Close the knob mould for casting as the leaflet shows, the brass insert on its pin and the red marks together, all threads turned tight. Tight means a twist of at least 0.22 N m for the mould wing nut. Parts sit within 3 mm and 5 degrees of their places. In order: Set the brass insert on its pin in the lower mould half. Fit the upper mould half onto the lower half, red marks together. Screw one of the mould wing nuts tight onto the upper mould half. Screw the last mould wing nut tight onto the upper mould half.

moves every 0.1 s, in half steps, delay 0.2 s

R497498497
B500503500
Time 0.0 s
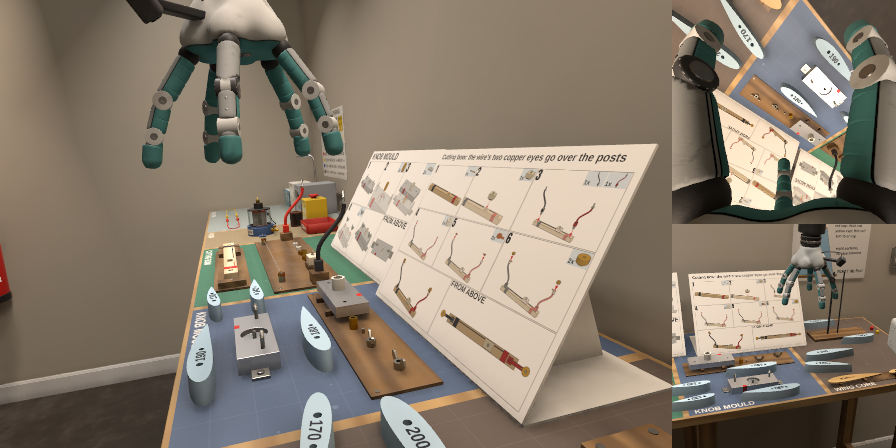C510 R478498361500600500496500600158t500410647i585472647m553573647r447573647l415472647e414384299

B498510500
R498498501 B497520500
B495529500
B494537500
B493543499
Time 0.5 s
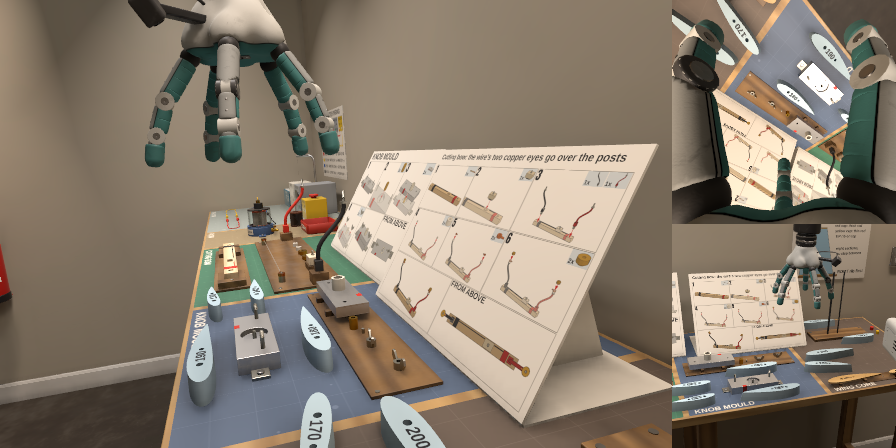C510 R476498369500600500496500600158t500410647i585472647m553573647r447573647l415472647e413384307

B492547499
B492548500
B493547500
B493544499
B493540499
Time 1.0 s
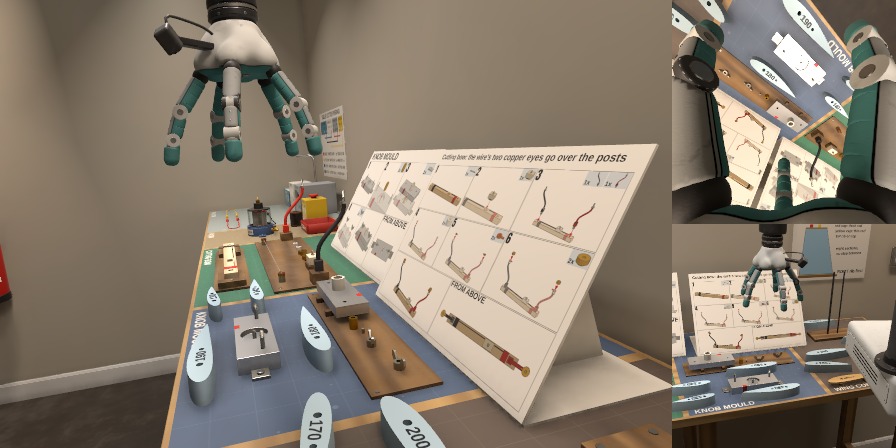C510 R471498392500600500496500600158t500410647i585472647m553573647r447573647l415472647e409384327

B494533500
B496525500
B498515500
hold
hold
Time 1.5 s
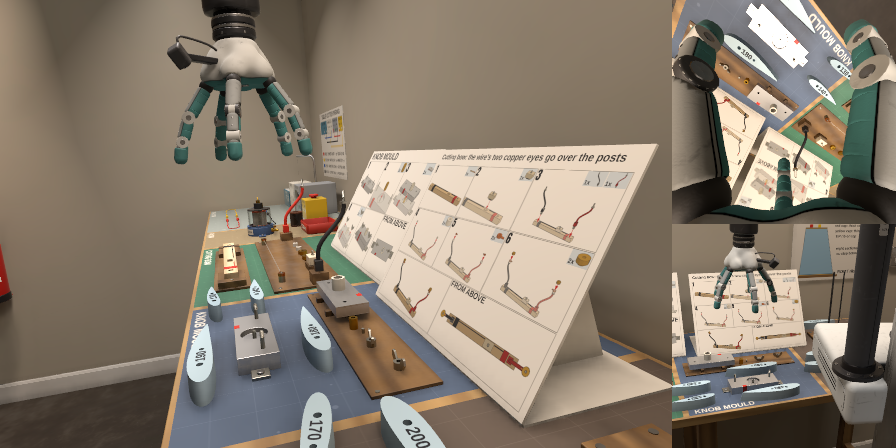C510 R468498410500600500497500600158t500410647i585472647m553573647r447573647l415472647e405384346

hold
hold
hold
hold
hold
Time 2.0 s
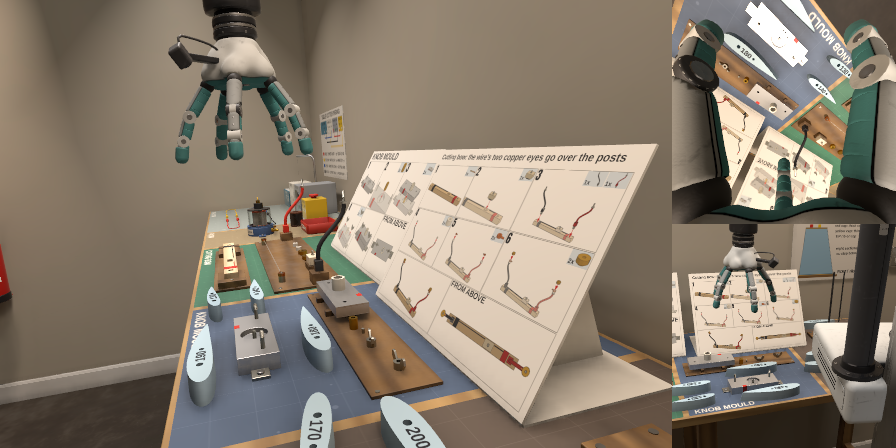C510 R468498410500600500497500600158t500410647i585472647m553573647r447573647l415472647e405384348

hold
hold
Ri505498498l495498498
Ri514496493l486496493
Ri518494490l482494490
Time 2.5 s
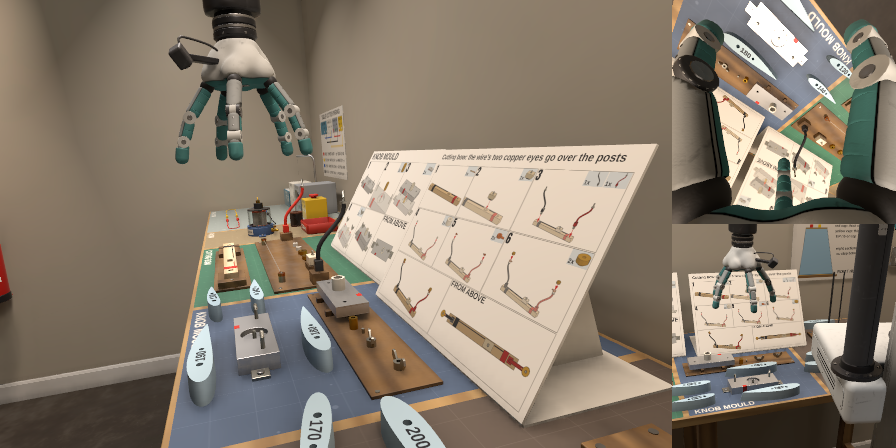C510 R468498410500600500497500600158t500410647i586472646m553573647r447573647l414472646e405384348

Ri520494486l480494486
Ri515495489l485495489
Ri510497492l490497492
hold
hold
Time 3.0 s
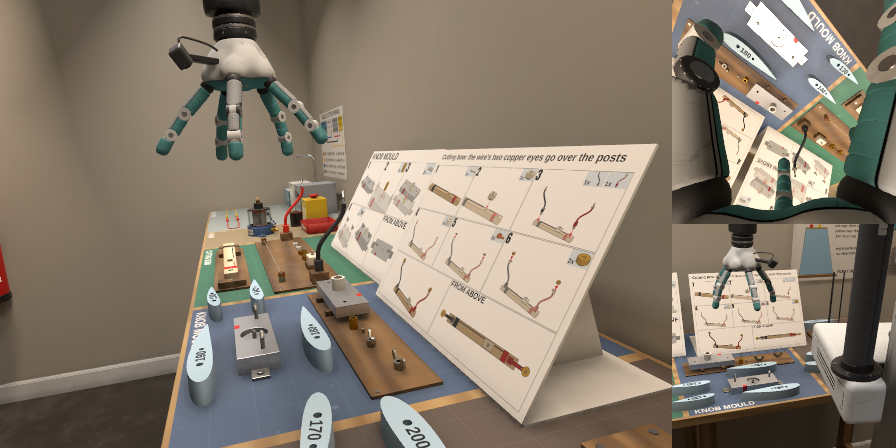C510 R468498410500600500497500600158t500410647i611464631m553573647r447573647l389464631e405384348

R499500498500502500500t500502500m499498500r501498500
R501504497500504500500t500505500m497496500r503496500
R506508498502508499500t500508500m495493500r505493500
R509512496502512499500t500510500m494492500r506492500
R514518497500516500500t500510500m494492500r506492500
R518524497500520500500t500508500m494492500r506492500
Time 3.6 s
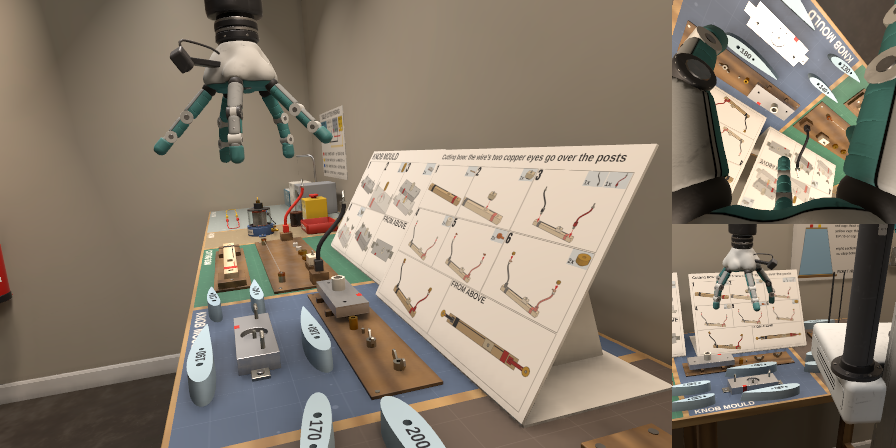C510 R469500410500600500501500600149t500417647i613463629m549567647r451567647l387463629e406385349

R522530496500526500500t500506500m494491500r506491500
R526532496500530500500t500505500m494491500r506491500
R528538496499532498500t500506500m494491500r506491500
R530540495499534498500t500507500m493491500r507491500
R530540495502534499500t500508500m493491500r507491500
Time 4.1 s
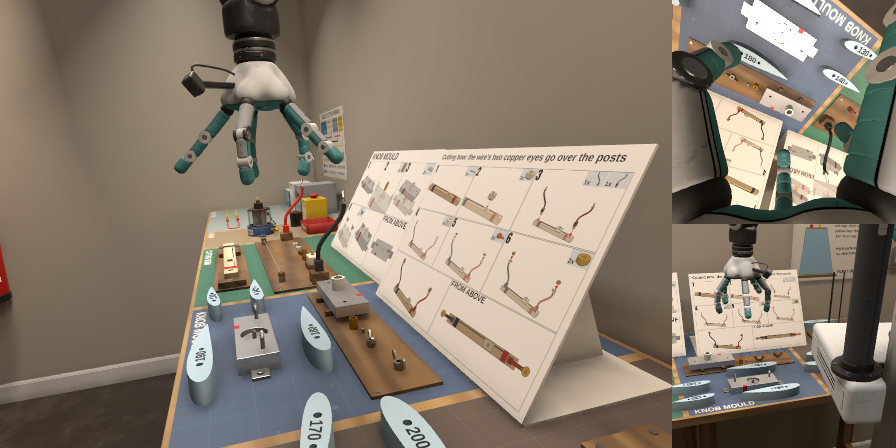C510 R476508410499600500525500597120t500429647i613464629m539554647r461554647l387463629e413391353

R531540497502534499500t500508500m493491500r507491500
R528542496500534500500t500508500m493491500r507491500
R529542498499532498500t500508500m493491500r507491500
R531542497501532497500t500508500m493491500r507491500
R530542495502534499500t500509500m493490500r507490500
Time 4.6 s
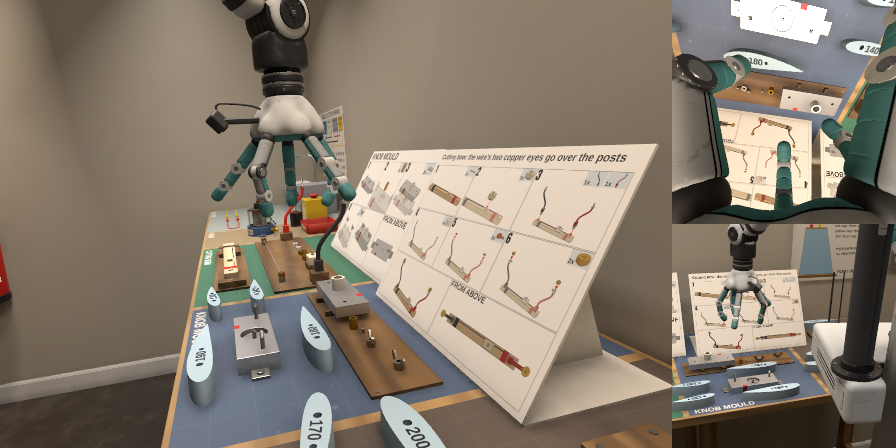C510 R484519409499600500552501585093t500440647i613464629m530542647r470542647l387464629e420397356

R530542495500534500500t500510500m493490500r507490500
R529542498500532500500t500511500m493490500r507490500
R529544498502532499500t500511499m493490499r507490499
R528544496501532497500t500511499
R528542496499532498500t500511500m496495500r504495500
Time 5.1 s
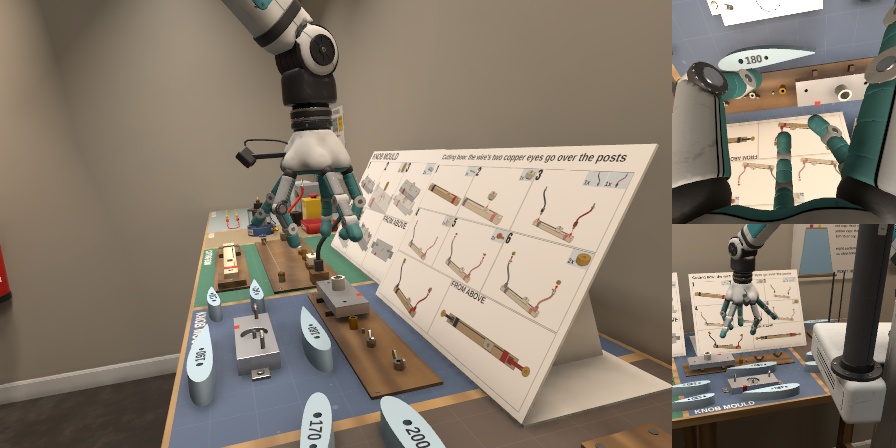C510 R494533409499600500578501562057t500456647i613464629m519526647r481526647l387464629e430409360

R526542496500530500500t500511500m497496500r503496500
R525544497502528499500t500511500
R522542496501526497500t500503499m498497499r502497499
R518534496499520498500t500510495i498501502m494491495r506491495l502501502
R514530497500516500500t500502500i500499500m501500500r499500500l500499500
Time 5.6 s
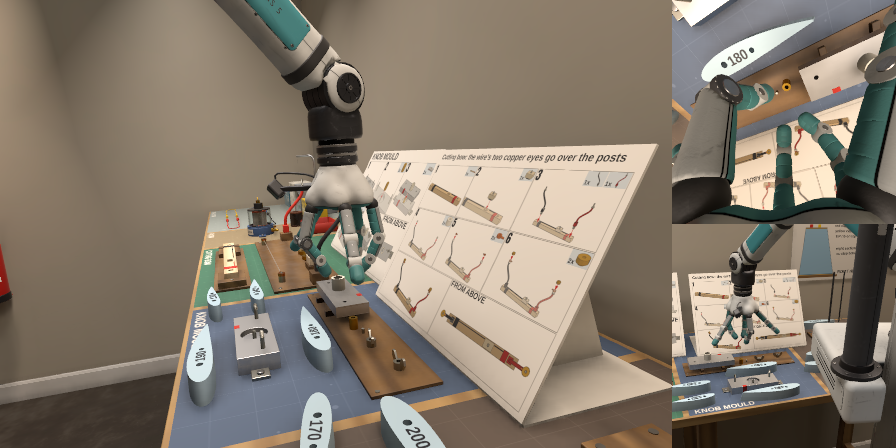C510 R502546408500600500593500537033t500473646i613464629m514519647r486519647l387464629e437420362

R510526498502512499500t500502500i500499500m499499500r501499500l500499500
R506520498t500507497i498500502m496495497r504495497l502501502
R501510497t500498501i501500499m502503501r499503501l499500499
R497506497500500500500t500498501i501500499m501502501r499502501l499500499
Rt500503499i499501501m499498499r501498499l501500501
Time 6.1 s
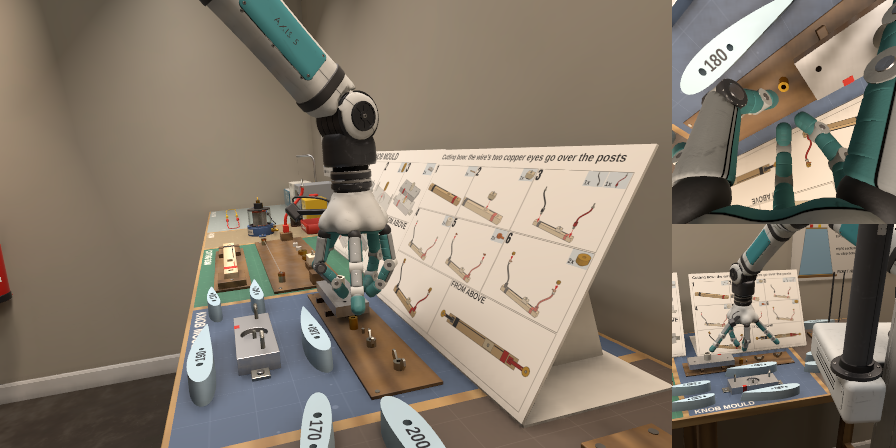C510 R505553408500600500596500527019t500481643i611463630m510513644r490513644l388464630e440426363

R497500499t500500502i502500498m502503502r498503502l499500499
Rt500502499i501500499m499499499r501499499l499500499
Rt500497502i504499496m503504502r497504502l498499498
Rt500498501l497499497
hold
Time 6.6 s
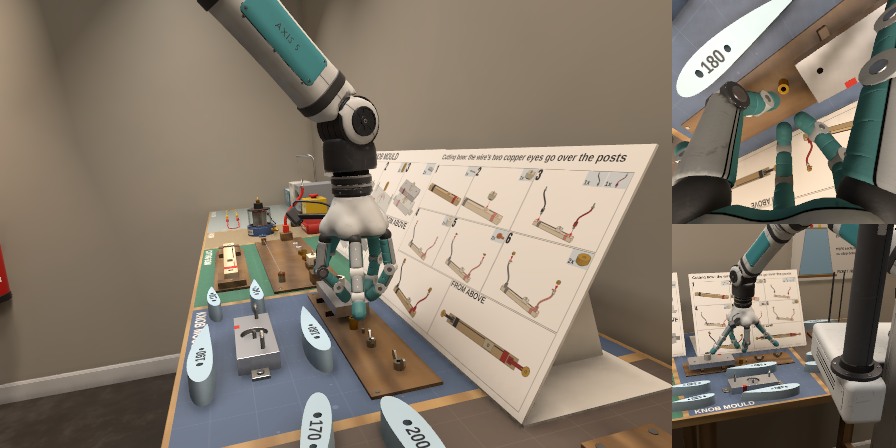C510 R505554408500600500596500527024t500479645i610464632m512516645r489516645l389464631e440426363

R497496497l499500499
R496494495l499500499
hold
Rl498499498
hold
hold
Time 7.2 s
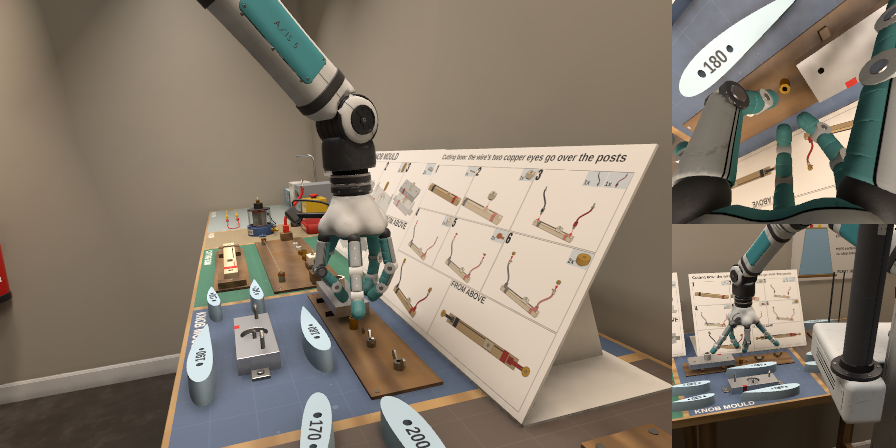C510 R505554408500600500596500527029t500477646i610464632m513518646r487518646l388464630e440426363

R488512502500504500500t500503500i503499497m498498500r502498500
R480526503t500501500i502499498m499499500r501499500
R484532502t500506498i501499499m497496498r503495498l501501501
R496528500t500502500i502499498m499498500r501498500l500500499
R499522496t500502499m499498499r501498499l500500499
R499516496t500506497i499500501m496495497r504495497l501500501
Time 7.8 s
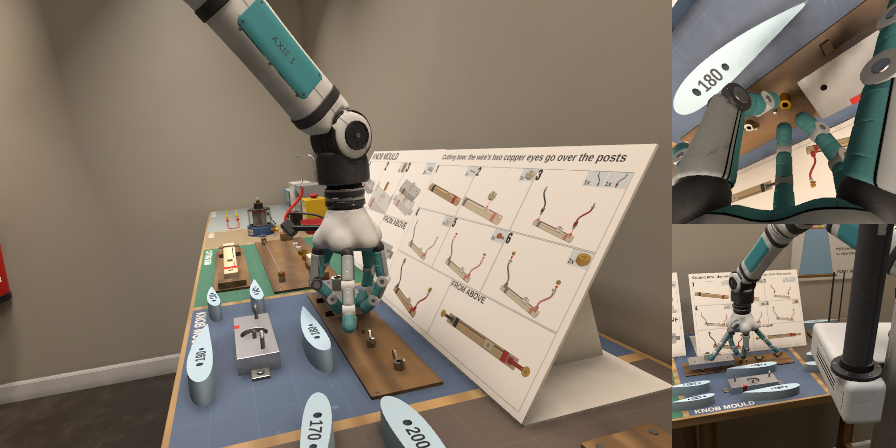C510 R502560409500600500597500525023t500481646i611464631m512516646r489516646l388464630e440428364

R497510499t500499501i502500498m500501501r499501501l497499497
R497506499t500502500i501500499m499499500r501499500l497499498
R497504499t500496502i502499498m502502502r498502502l496499496
R498502501t500501501m499498501r501498501
R498500501t500502501m498497501r502498501
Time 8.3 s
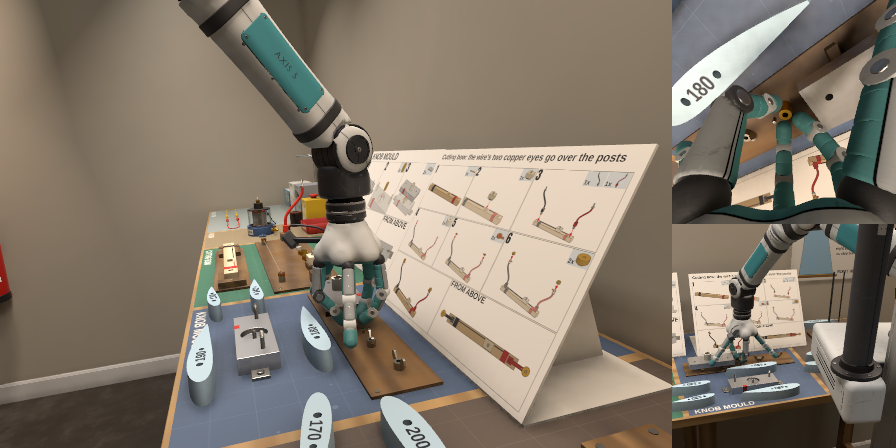C510 R502564409500600500597500525019t500483645i610464632m510514646r490514646l389464631e441432365

Rt500504500r503497500
Rt500505500i501500499m497496500r503496500
Rt500504500m497496500r503496500
Rm497495500r503496500
Rt500504497i501500499m498496497r502497497l501500501
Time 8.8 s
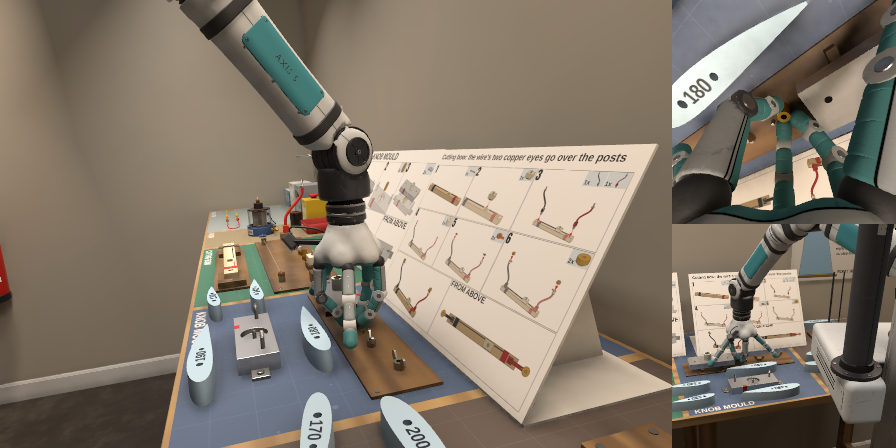C510 R502564409500600500597500525011t500487647i612464630m508511647r492511647l387463629e441432365

Rt500509494i499501501m495493494r505493494l505501504
Rt500514491i496502504m492490491r507490492l506502505
R499496496i494502505l506502505
R499486496i493502505m493491493l506502505
R495474498i494502504l506502505
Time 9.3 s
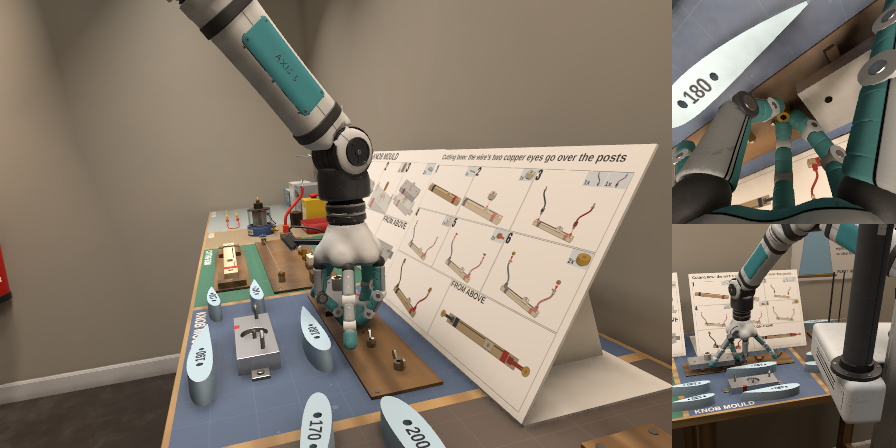C510 R502564409500600500597500525008t500488646i607466635m507509646r492509646l392465633e441432365

R481460494500502500500i494502504r508492494l506502504
R460450489500504500500i493502504r508492493l506502504
R429452482500508500500i493502504m493491494l506502504
R404466476500510500500i494502504l507502504
R391482472500510500500i494502503l507502504
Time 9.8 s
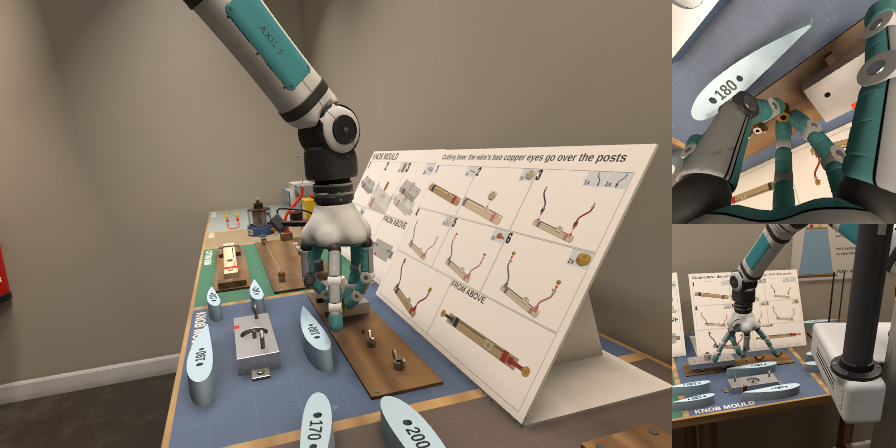C510 R493554407500600500598500521008t500488646i596469642m507510646r492510646l401468640e435419363

R391496472500510500500t500512493l507502504
R405506476500508500500
R426514481499506503500i498500501l504501502
R456520486499504503500
R481520494500502500500
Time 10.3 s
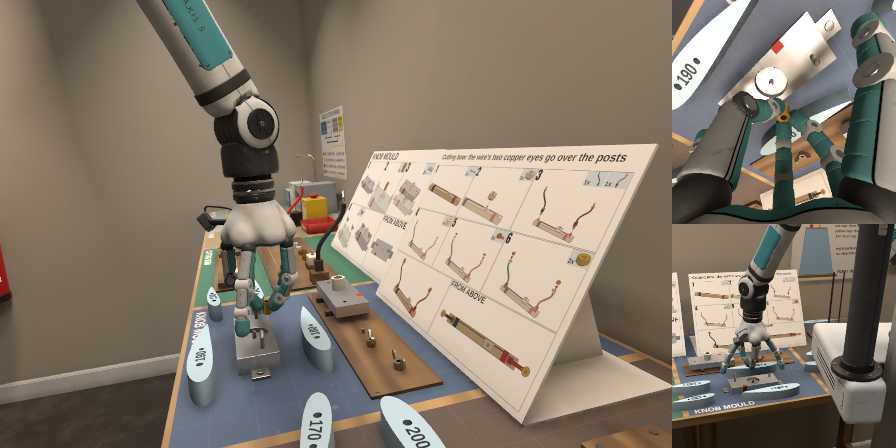C510 R467554401500600500599500513008t500488646i590471645m507510646r493510646l410470645e425406363

R492510496
hold
hold
R499498498
hold
hold
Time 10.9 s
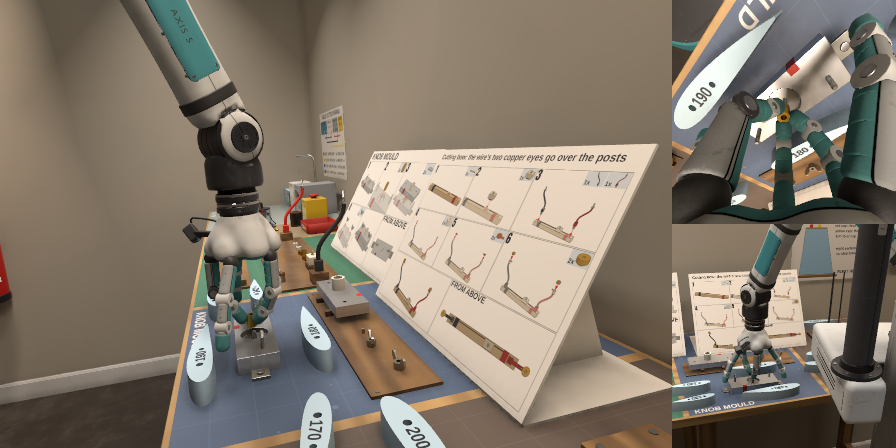C510 R465557400500600500599500513008t500488646i589471645m507510646r493510646l411471645e425407364

hold
R500498500
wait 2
R497498497
hold
R499500498m492491493r509492494
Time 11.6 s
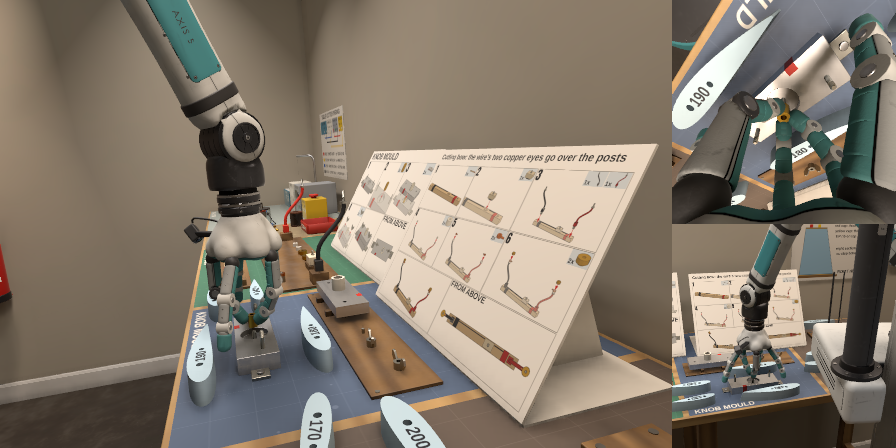C510 R465557401500600500599500513008t500488646i589471645m507510646r493510646l411471645e425408364

R499502498
R499504498
R499506498
R499508496
R497508497
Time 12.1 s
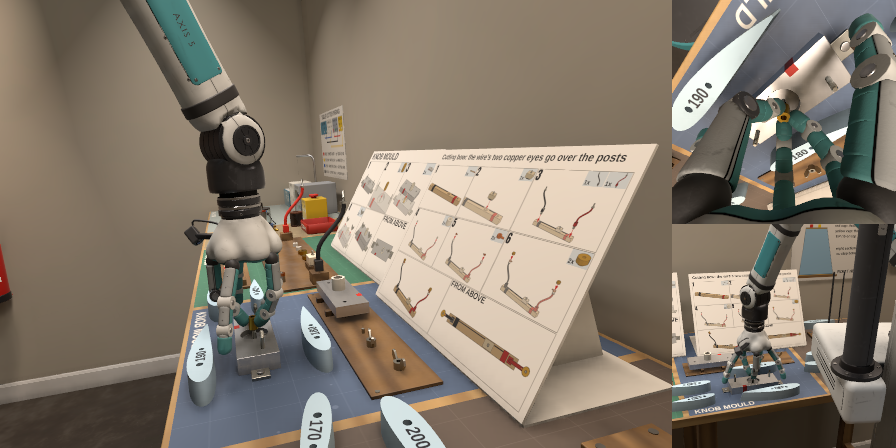C510 R465558401500600500599500513008t500488646i589471645m507510646r493510646l411471645e426408365

R497508497
R497508499
R499506498
R499506498
R497506497
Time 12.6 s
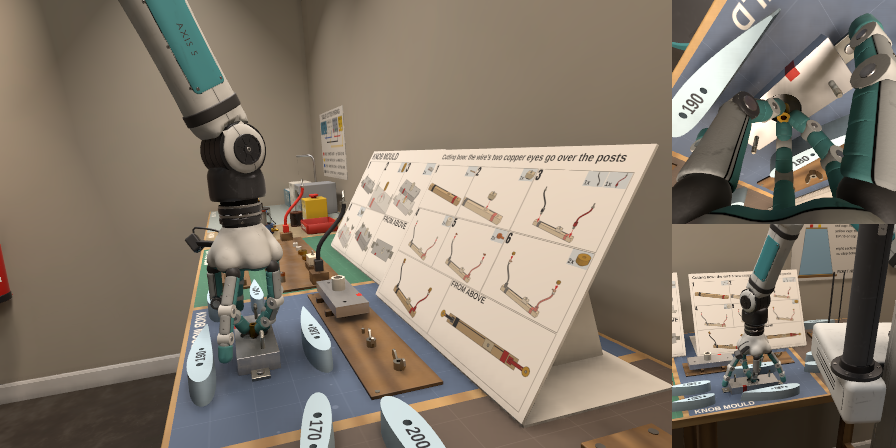C510 R465561401500600500599500513008t500488646i589471645m507510646r493510646l411471645e427410366

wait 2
R497498499t500506497m496495497r504496497
R499496498t500499500m500499500r500499500
Rm500501500r500501500
Rm500501500r500501500
Rt500500499m500501499
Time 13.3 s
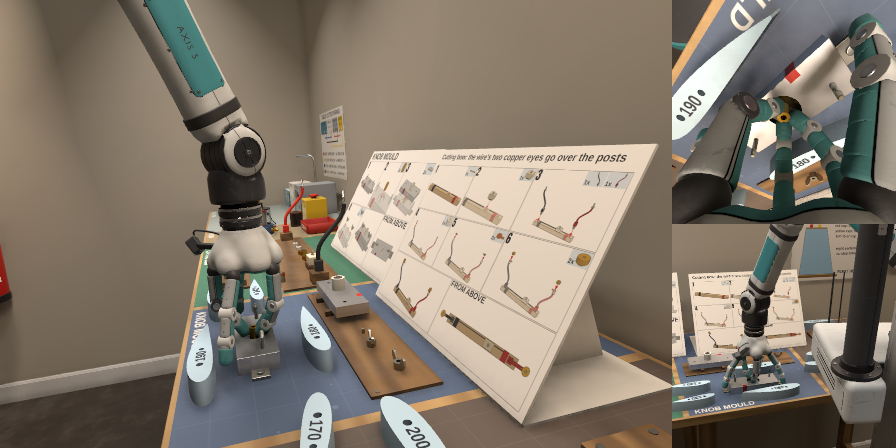C510 R465562401500600500599500513010t500487646i589471645m508510647r492510647l411471645e427411366

R497496499t500499499m501501499r499501499
R497484499t500497499m502503499r498503499
R500468500500504500500t500499500m501501500r499502500
R511448513500518500500t500496501i506498497m503504501r497504501l494498497
R526434529500536500500t500492501i513496492m505506501r496506501l487496492
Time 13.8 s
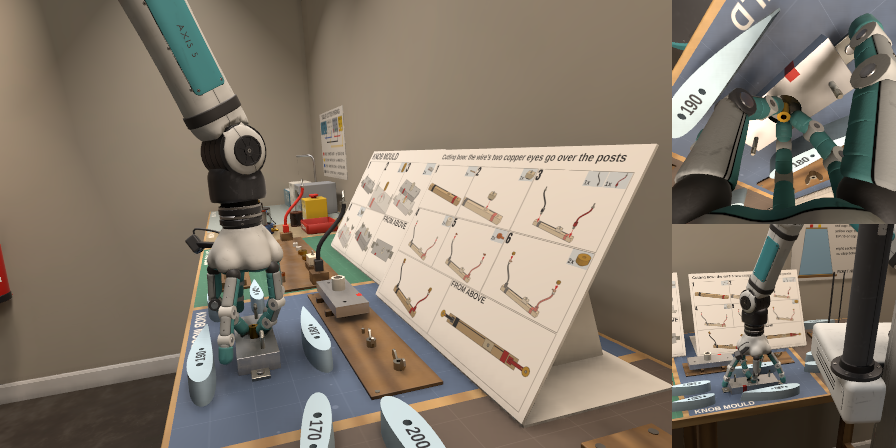C510 R465560401500600500599500512015t500485645i589471645m509513646r491513646l411471645e426409365

R544438548500556500500t500491501i518495489m506507500r495507500l484495491
R554454559500572500500i515496490m504506500l485495490
R559468566500580500500t500496500i511497491l489497492
R559478567500582500500i506498495l493498494
R559486567502582499500t500499500
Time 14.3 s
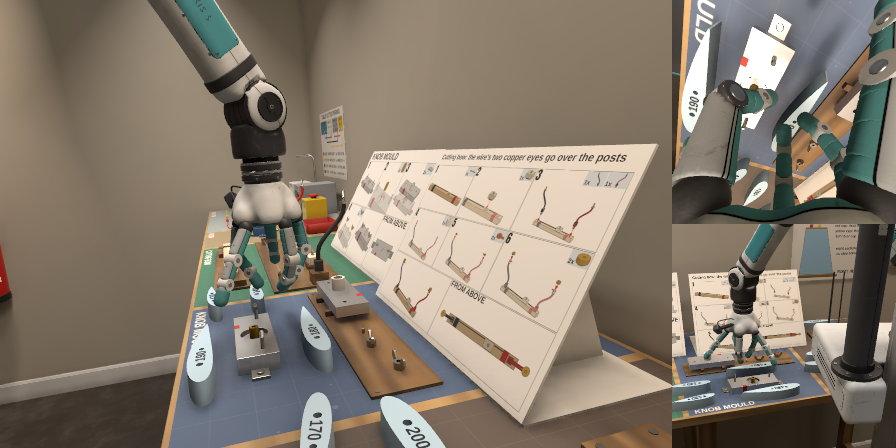C510 R476546412500600500593500464033t500475646i608465634m514520646r486520646l393465634e425409366

R559494566502580499500i503499497
R555504562502576499500i503499497
R548512553502566499500i503499497l499500499
R530516534501542497500
R514518514501520497500
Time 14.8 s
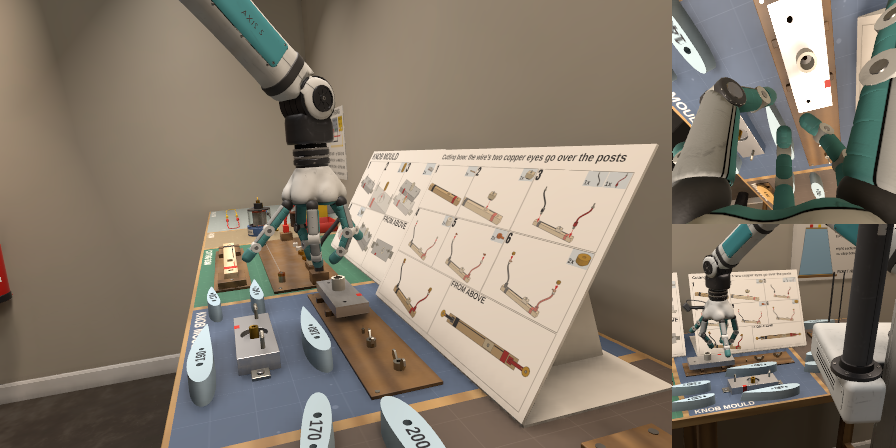C510 R491544429499600500549500413036t500474646i610465632m515521646r485521646l388464630e431422372

R503510503502508499500i503499497l498499498
hold
hold
Rl499500499
R498500501
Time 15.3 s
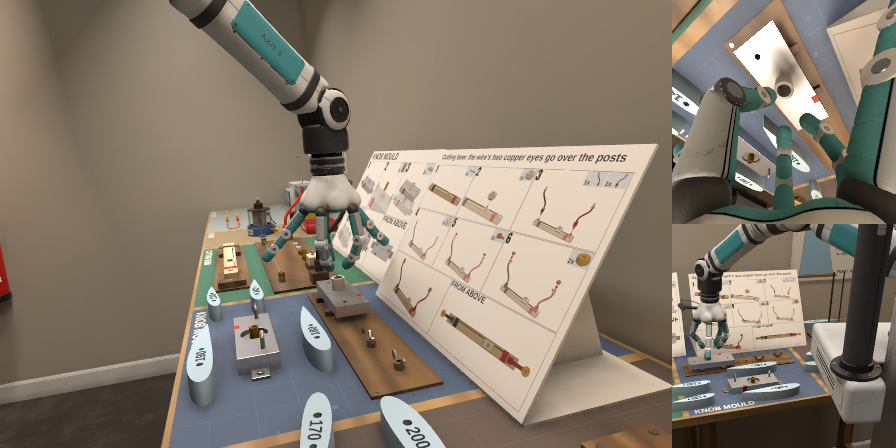C510 R496548434500600500529500404036t500474646i611464631m515521646r485521646l387463629e433431374

R502512510
R504526518
R504532511
R501528502
R499522496
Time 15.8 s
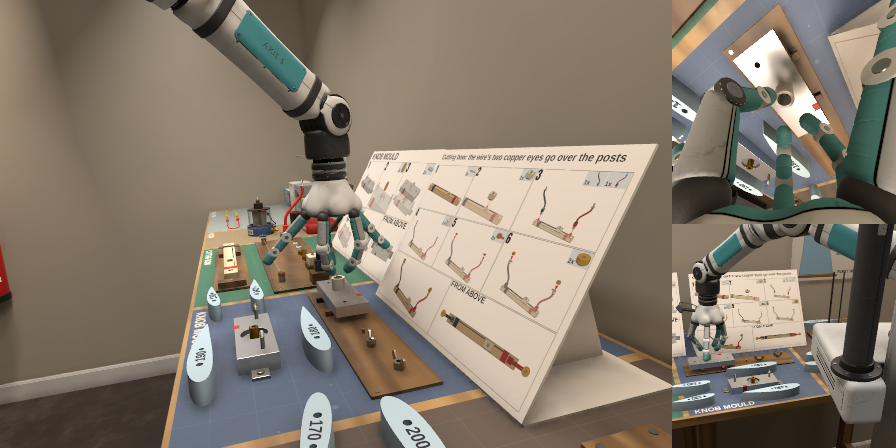C510 R497552437500600500529500404036t500474646i611464631m515521646r485521646l387463629e434437376

R497516497
R497512497
R497506499t500501500i502499498m499499500r501499500
R499502498t500504500m498496500r502497500
R499500498t500504500
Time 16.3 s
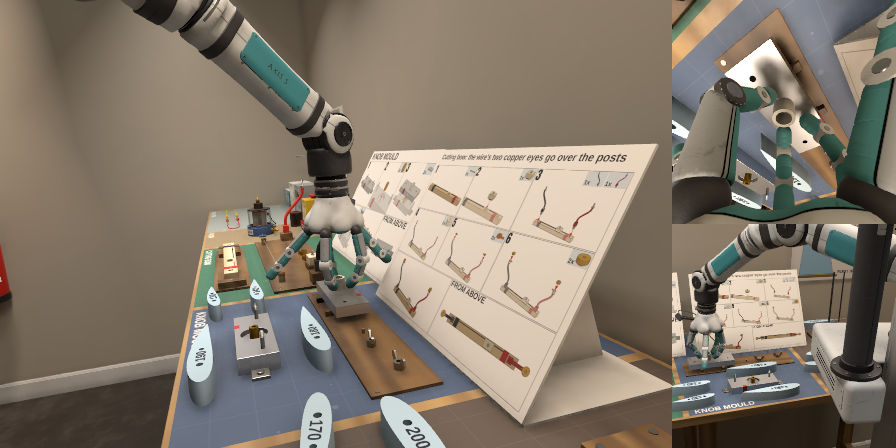C510 R497558437500600500529500404036t500474646i611464631m515521646r485521646l387463629e435440377

Rt500504500i501500499m497496500r503496500
R497498497t500504500m497496500r503496500
Rt500504500m497496500
Rt500504500m497496500r503496500
Rt500505500m497496500r503496500
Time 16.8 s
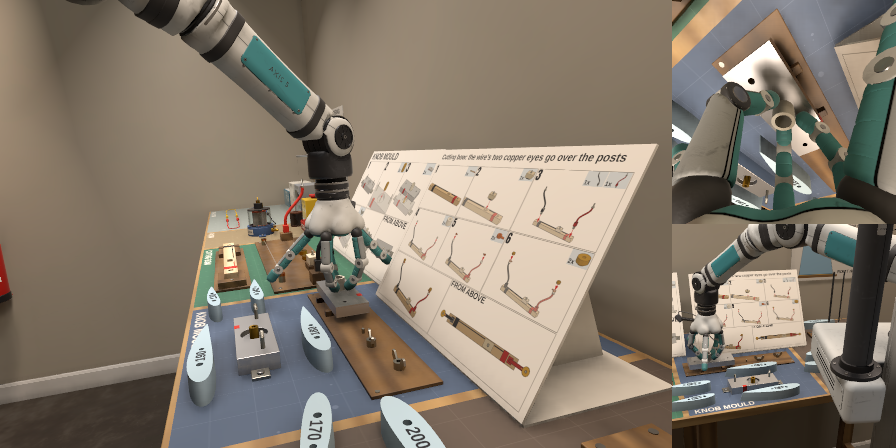C510 R497558437500600500529500404025t500479646i612464630m512517647r488517646l387463629e435441377

Rt500505498i501499499m497496498r503496498l501500501
Rt500514491i499500501m492488492r508489492l504501504
Rt500523483i496501504m487482485r513482485l506502505
R499496498t500525482i493502506m485480484r514481485l507502506
R499482498i493502506m485481484r513482486l506502505
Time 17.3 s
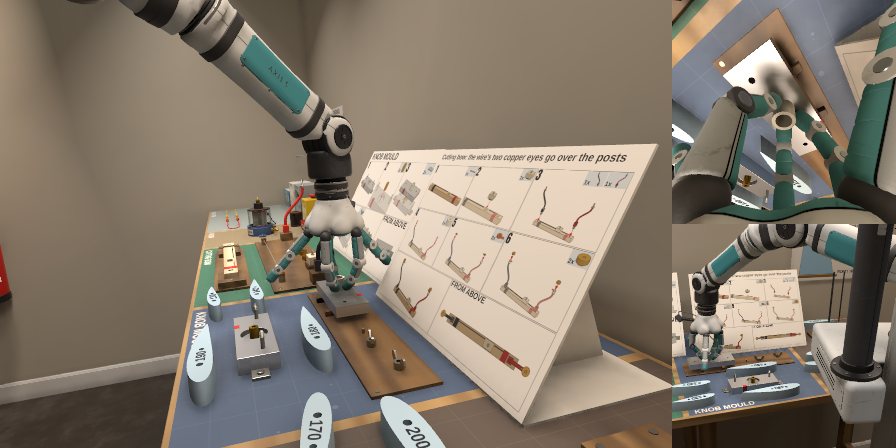C510 R497558437500600500529500404018t500482646i611464631m510513647r490514646l389464631e435441377

R496468495499494498500t500524484i494502505l506502505
R488454485499470498500t500523484i495502504r514483486l506502505
R477446472500444500500l506502504
R471450464500424500500i497501502l503501502
R467464459500412500500
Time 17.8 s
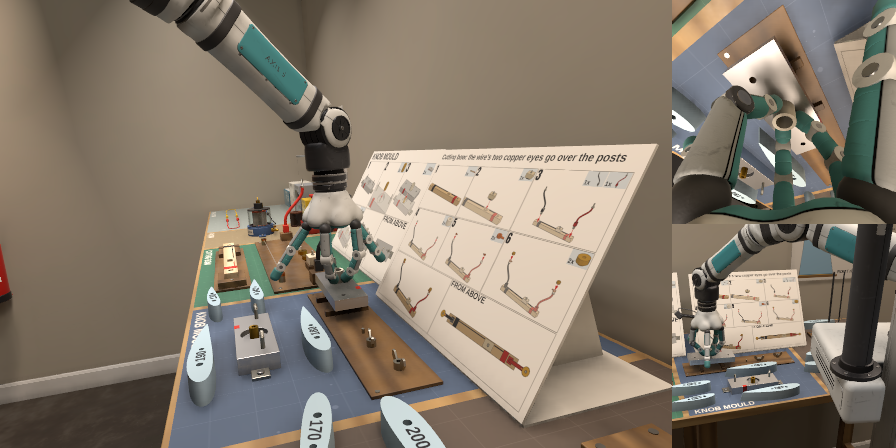C510 R496552435500600500544500410017t500484645i602467639m510514646r490513646l398467639e433431375

R467474457498406501500
R467478457498406501500i498500501
R467482457498406501500
R465486458500406500500t500523485i498501501r515483486
R465488458500404500500i498501501
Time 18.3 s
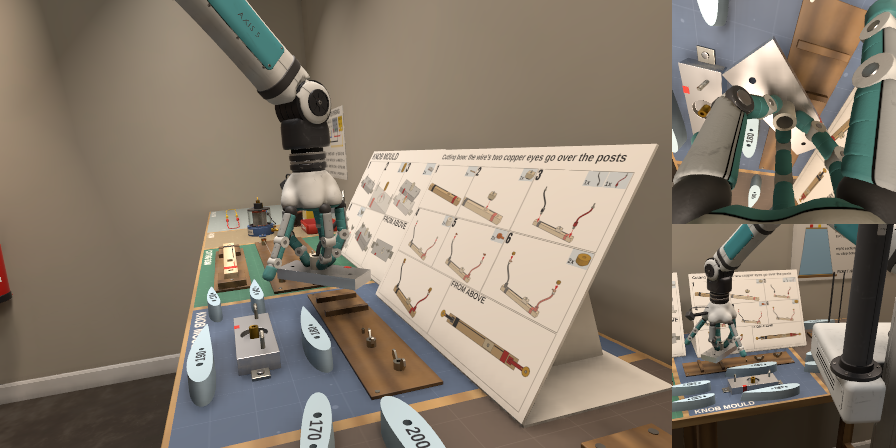C510 R488545425500600500594500466017t500484645i599468640m510514646r490513646l403469642e429418370

R467488457498404501500i497501501
R467490457498406501500i497501502
R467494457500406500500i496501502
R467496457500406500500
R467496457500406500500
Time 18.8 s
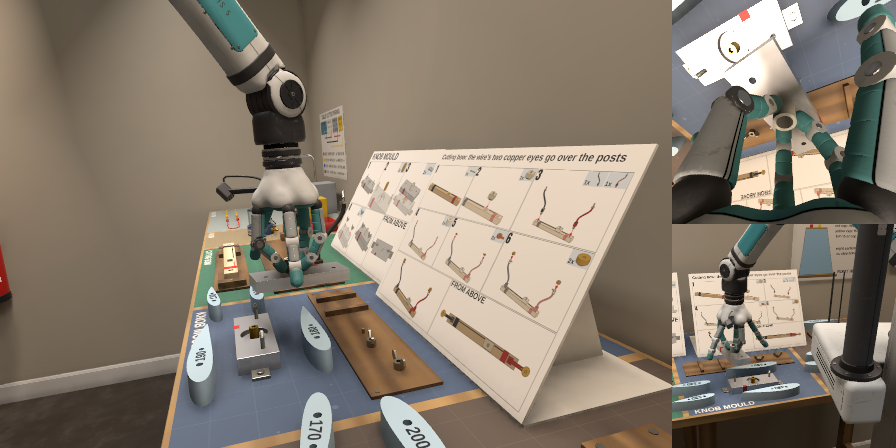C510 R478543413500600500580500560017t500484645i595469643m510514646r490513646l403469642e424406364

R465498458498406501500i498501501r515483485
R465502458498406501500
R468506461500414500500
R474508465500426500500
R483512477500450500500
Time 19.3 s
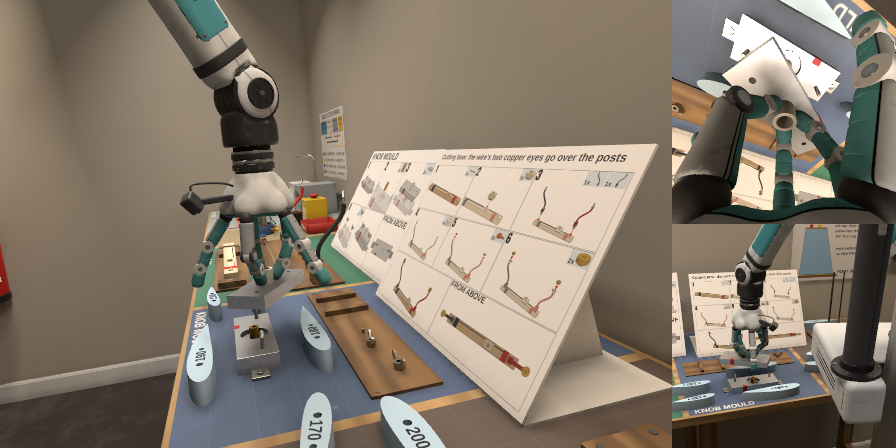C510 R469544402500600500503500600017t500484645i591470645m510514646r490513646l403469642e421400359

R489514487500476500500
R493508494500490500500
hold
hold
hold
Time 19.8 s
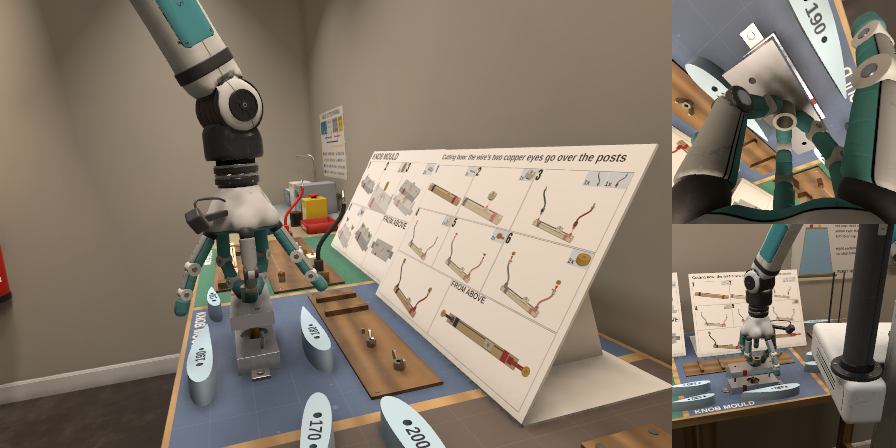C510 R466547398500600500470500596017t500484645i591471645m510514646r490513646l403469642e422401359

hold
R499498498503498501500
R499500498508496504500t500522485i499500500m484480483r515483485
R499502496508496504500
R499504496
R499506498
